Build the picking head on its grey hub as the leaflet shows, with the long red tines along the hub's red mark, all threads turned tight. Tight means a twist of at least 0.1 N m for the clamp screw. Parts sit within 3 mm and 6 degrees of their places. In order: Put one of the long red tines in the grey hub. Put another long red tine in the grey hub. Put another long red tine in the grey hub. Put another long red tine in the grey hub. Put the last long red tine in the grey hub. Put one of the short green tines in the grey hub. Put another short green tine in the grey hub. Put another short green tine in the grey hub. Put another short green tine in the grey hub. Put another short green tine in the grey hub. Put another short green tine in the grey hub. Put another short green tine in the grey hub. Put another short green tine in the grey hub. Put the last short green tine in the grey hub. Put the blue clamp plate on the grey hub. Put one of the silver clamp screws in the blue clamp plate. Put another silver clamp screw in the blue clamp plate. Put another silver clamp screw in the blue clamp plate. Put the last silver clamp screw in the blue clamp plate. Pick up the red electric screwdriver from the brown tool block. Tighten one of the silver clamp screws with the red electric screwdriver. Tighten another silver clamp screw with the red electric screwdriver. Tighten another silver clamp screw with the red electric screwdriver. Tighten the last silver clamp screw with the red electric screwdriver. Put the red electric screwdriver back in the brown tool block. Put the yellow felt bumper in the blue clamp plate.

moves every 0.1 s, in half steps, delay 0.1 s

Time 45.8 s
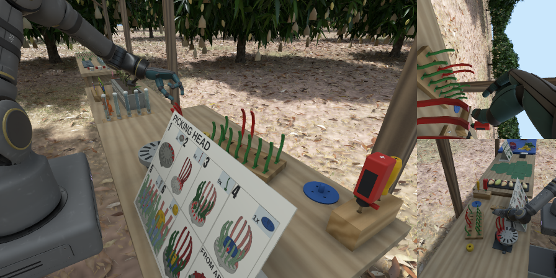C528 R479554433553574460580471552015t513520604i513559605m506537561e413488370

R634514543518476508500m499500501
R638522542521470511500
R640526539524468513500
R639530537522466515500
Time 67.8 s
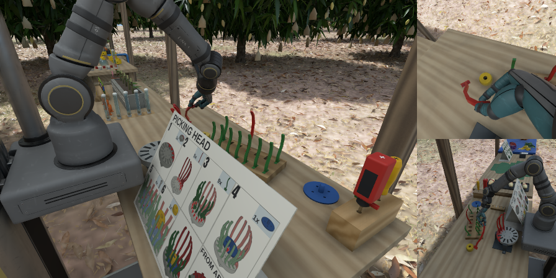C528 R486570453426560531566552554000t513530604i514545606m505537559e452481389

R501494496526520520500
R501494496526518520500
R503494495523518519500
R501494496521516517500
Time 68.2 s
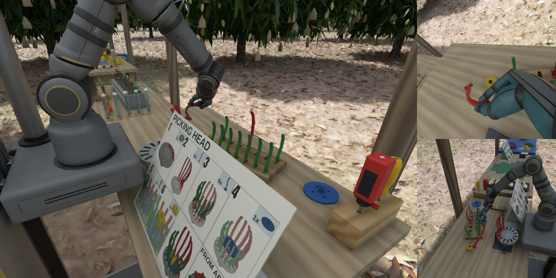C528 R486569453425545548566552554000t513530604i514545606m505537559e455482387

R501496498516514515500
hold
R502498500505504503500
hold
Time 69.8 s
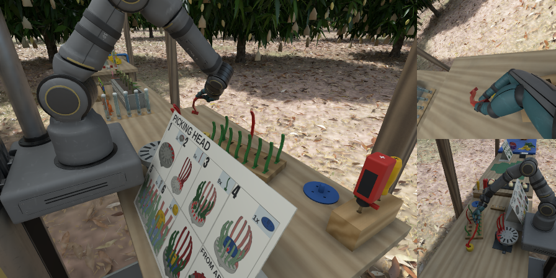C528 R494565462425536555566553554000t514530605i514546606m505537558e460485389

hold
hold
hold
B496504500
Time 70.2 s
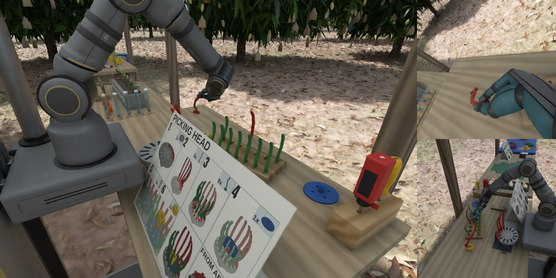C528 R494565462425536556566553554000t514530605i514546606m505537558e460486389

B490510500
B482519500
R496498501 B475526500
B468533500
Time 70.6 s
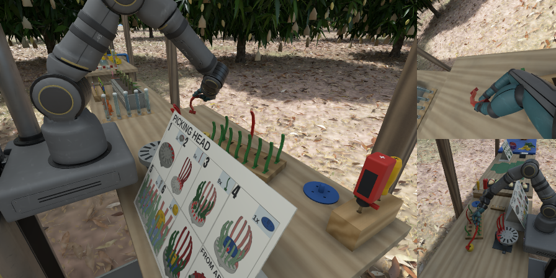C528 R486565464425536556566553554000t514530605i514546606m505537558e452485391

B462539500
B457545500
B453549500
B451551500
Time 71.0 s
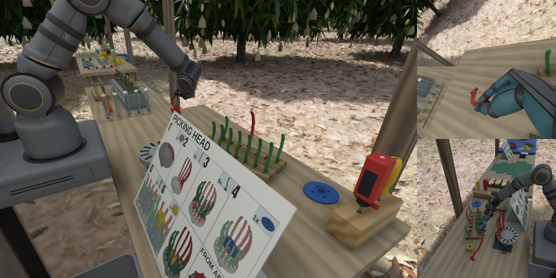C528 R463565471425536556566553554000t514530605i514546606m505537558e429486398

B449553500
B449553499
B449553499
B452550500
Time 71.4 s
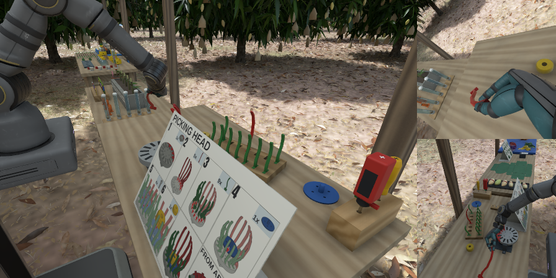C528 R434565479425537556566552554000t514530605i514546606m505537558e401486406

B455547500
B459542500
B464537500
B471531500
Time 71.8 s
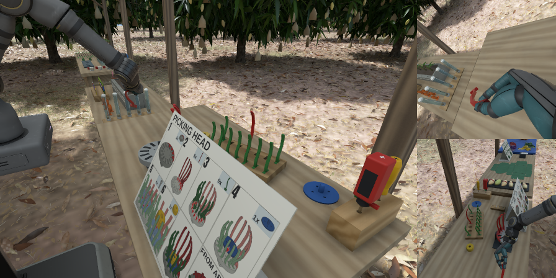C528 R411565486425537556566552554000t514530605i514546606m505537558e377486413

B478524500
B485515500
B492507500
hold
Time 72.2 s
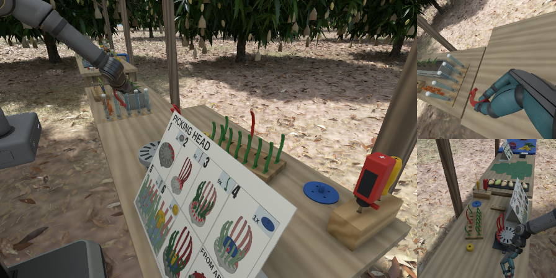C528 R401564489425537556566552554000t514530605i514546606m505537558e368486415

hold
hold
hold
R514496490500502500500
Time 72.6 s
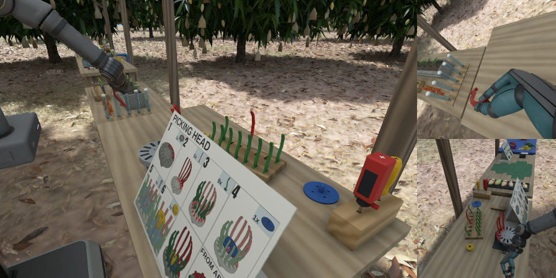C528 R402565489425536556566553554000t514530605i514546606m505537558e368486415

R530494480498504499500
R557488465493516496500
R575482454486530493500
R588476447475548490500
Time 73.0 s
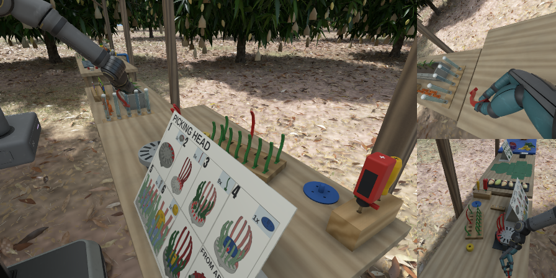C528 R410563484431540560571553547000t514530605i514546606m505537558e368485414

R589476445467560490500
R588474447459568494500
R586474447458572498500t499506498
R586472449457574502500i501493498m500500499
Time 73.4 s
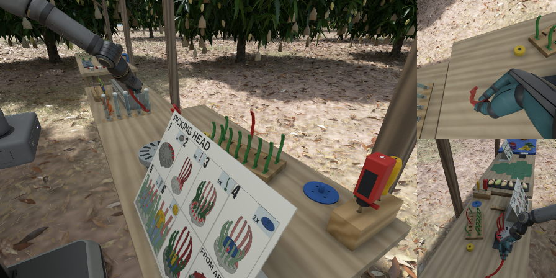C528 R426560475457557570583556505000t513530605i514546606m505537558e360480414

R583472446459576508500t500507498
R578468441460576514500t500508497i501491497m500500498
R569466431464576521500m500500498
R554466420468574527500t501508497m500500498
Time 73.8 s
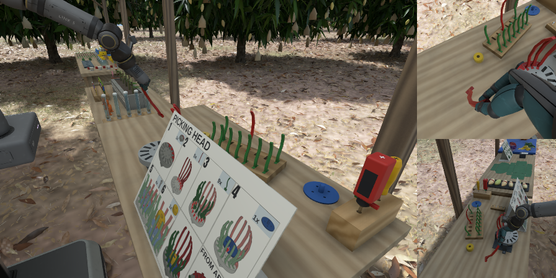C528 R440555465484571568570557457000t513531604i514545606m505537556e358480420

R542468411471574532500m500501498
R543474409476574537500
R553482415483572539500
R566490419488566536500
